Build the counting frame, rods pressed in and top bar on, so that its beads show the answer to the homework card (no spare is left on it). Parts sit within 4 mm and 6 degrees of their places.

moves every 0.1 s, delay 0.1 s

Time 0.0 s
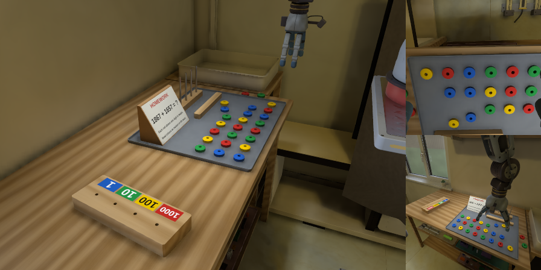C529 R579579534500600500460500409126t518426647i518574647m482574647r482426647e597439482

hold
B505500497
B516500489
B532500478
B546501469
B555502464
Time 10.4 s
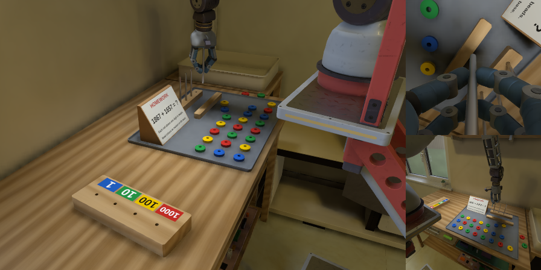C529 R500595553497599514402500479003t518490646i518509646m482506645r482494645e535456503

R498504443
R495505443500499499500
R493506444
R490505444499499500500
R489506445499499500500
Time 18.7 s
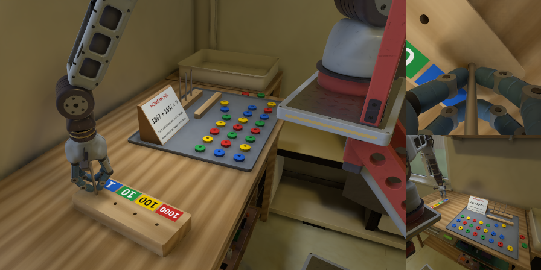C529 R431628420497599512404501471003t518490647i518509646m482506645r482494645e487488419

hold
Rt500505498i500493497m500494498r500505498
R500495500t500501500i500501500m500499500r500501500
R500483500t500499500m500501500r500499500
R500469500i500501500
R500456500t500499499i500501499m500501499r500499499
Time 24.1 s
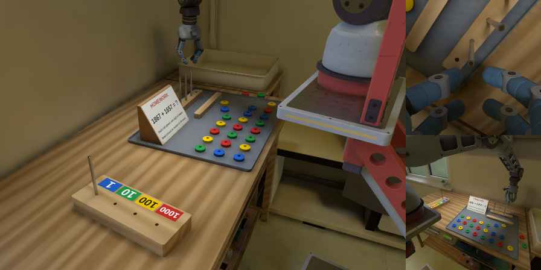C529 R487599592497600506404499472018t518483646i518517647m482517646r482484646e533488519

R500550500
R500556500
R500553500
R500537500
R500521500
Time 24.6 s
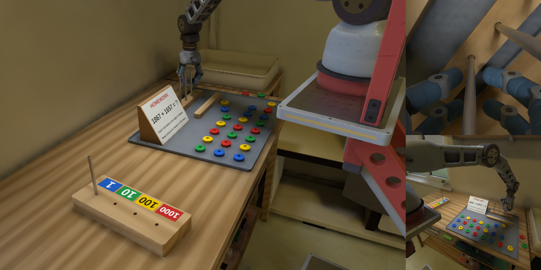C529 R487625592498600506404499472018t518483646i518517647m482517646r482484646e531508522

R500508500
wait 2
Rt500501500i500498500m500499500r500501500
Rt500504500i500495500m500495500r500504500
Rt500504500i500495500
Rt500504500i500495500m500495500r500504500
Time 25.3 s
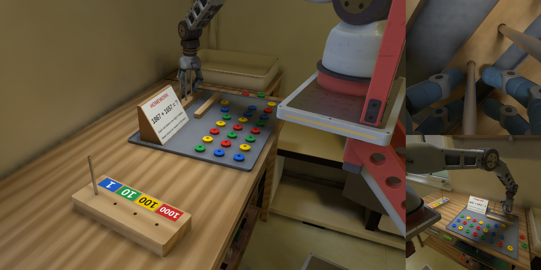C529 R487629592497600507404499472015t518484646i518515647m482516646r482485646e531513522

Rt500504500i500495500m500495500r500504500
Rt500504500i500495500m500495500r500504500
Rt500499500i500494500m500495500r500504500
Ri500499499m500495500r500505500
Rm500496500r500505500
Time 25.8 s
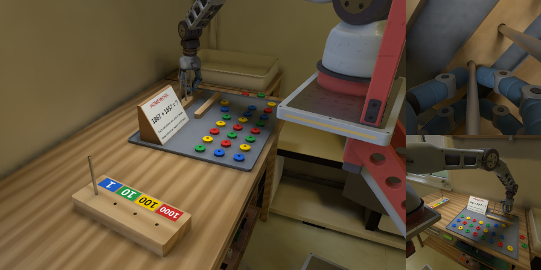C529 R487629592497600507404499472006t518488647i518510648m482508647r482490646e531513522

Rt500502500i500497499m500499500r500501500
Rt500505498i500492497m500494497r500505497
Rt500509497i500487495m500489494r500509495
Rt500510495i500485493m500487493r500512493
Rt500510496r500511495
Rr500511495
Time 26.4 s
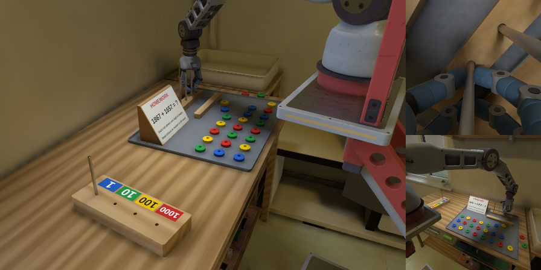C529 R487629592497600507404499472003t518488646i518507646m482505646r482494645e531513522

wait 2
R500486500
R500471500
R501456497
R503451491
R507450481
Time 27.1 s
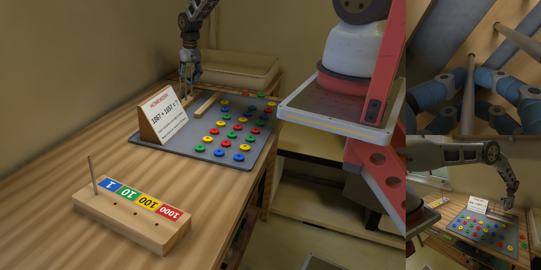C529 R487618592497600507404499472003t518488646i518507646m482505646r482494646e531503522

R511458470
R514468459499499499500
R516477452
R515485449499498500500
R514490447
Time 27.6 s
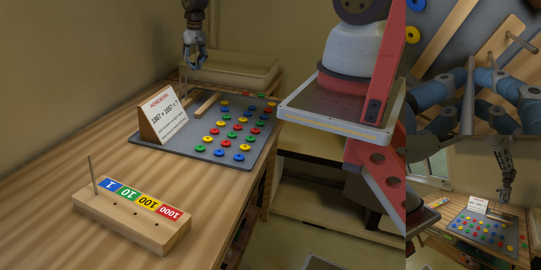C529 R493598575498600507404500471003t518488646i518507646m482505646r482494646e534471513

R512493446500498500500
R511495446500498499500
R509497445499498499500
R507498445499498500500
R505499445499498500500
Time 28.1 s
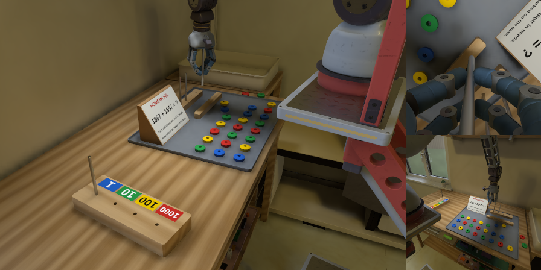C529 R499595546497600507405500468003t518488646i518507646m482505646r482494646e534454500

R503501445499498500500
R500502445499497499500
R498502445500497499500
R496502445500497500500
R495503445499497500500
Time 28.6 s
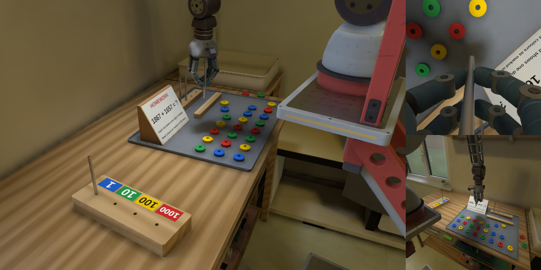C529 R500595517497600507407500463003t518488646i518507646m482505646r482494646e529446487

R492504445499497500500
R489505446499497500500
R486505446500497500500
R485506447500497500500
R483507448499497500500
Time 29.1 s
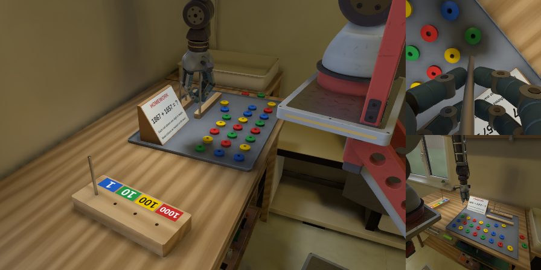C529 R495597488497600507409500458003t518488646i518507646m482505646r482494646e520444471

R481508449499498500500
R478508449500498500500
R477508450500497500500
R475509452499497500500
R473510454499498500500
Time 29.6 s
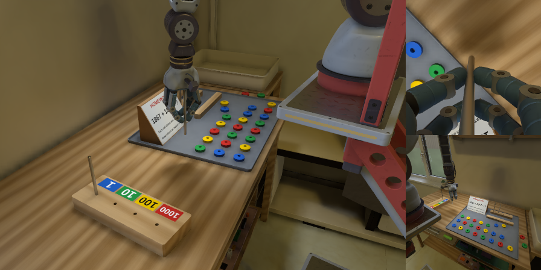C529 R484601460497600507411500454003t518488646i518507646m482505646r482494646e509447451

R471511455500498501500
R470511455500497501500
R468511456
R466512458499498500500
R465514460
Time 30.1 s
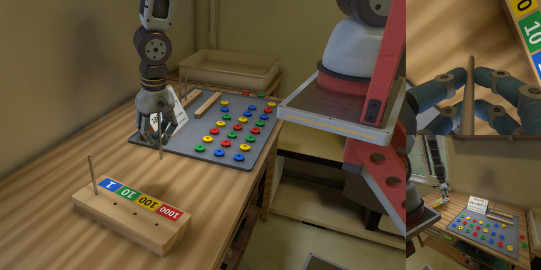C529 R470606438496600506413500450003t518488646i518507646m482505646r482494646e502454432

R464514461500498500500
R464515462
R465516465
R472514473
R480510482499499501500
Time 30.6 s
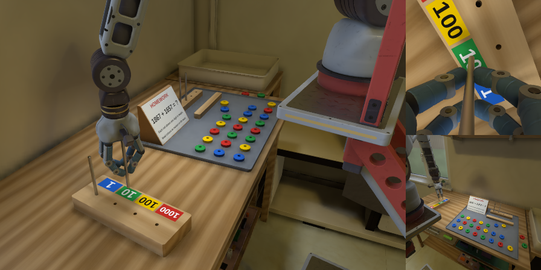C529 R450614415497600506414501448003t518488646i518507646m482505646r482494646e495468418

R489505491
R496502497
hold
hold
hold
R499501500500500499500
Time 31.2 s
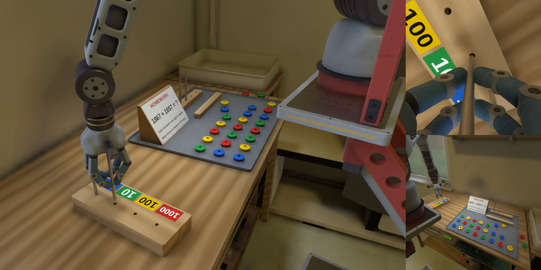C529 R444617410496600505415500447003t518488646i518507646m482505646r482494646e493473415

R498503500500500498500
R498504501
R499505501
R500506500
R500506500
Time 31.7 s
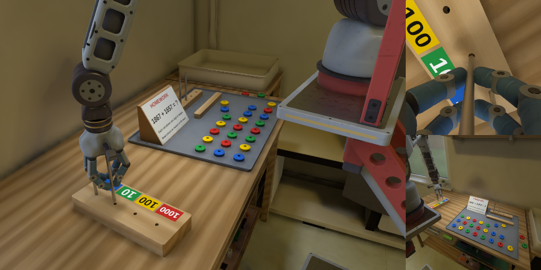C529 R443619411498600505415501448003t518488646i518507646m482505646r482494646e492475415

R500505500
R500505500
R500506500
R500506500
R500506500
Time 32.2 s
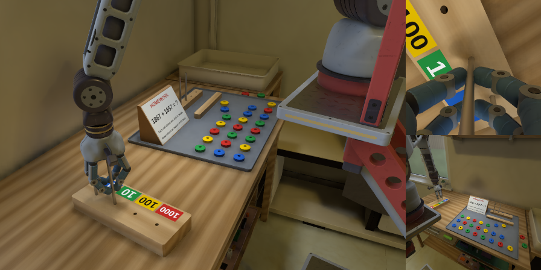C529 R443622411498600506415501447003t518488646i518507646m482505646r482494646e491477415

R500505500
R500505500
R500505500
R500506500
R500506500
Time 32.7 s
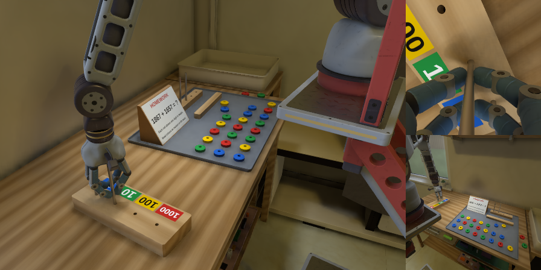C529 R443625411498600506415501447003t518488646i518507646m482505646r482494646e490480415

R500506500
R500506500
R500505500
R500505500
R500507500
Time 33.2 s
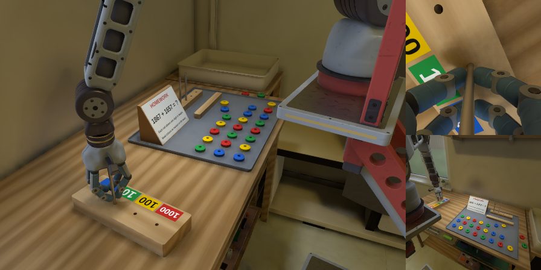C529 R443628411498600505415501447003t518488646i518507646m482505646r482494646e489482415

R500508500
R500509500
R500509500
hold
R500500500500500500500
hold
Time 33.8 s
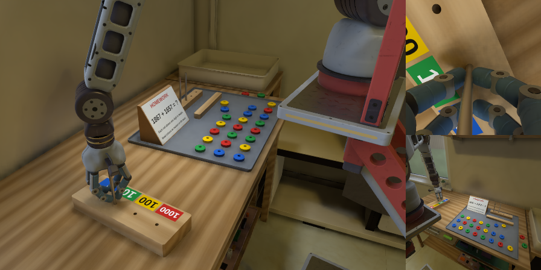C529 R443629410498600505415501447003t518487646i518506645m482505646r482494646e489483415

hold
hold
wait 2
R500499500
R500497500
hold
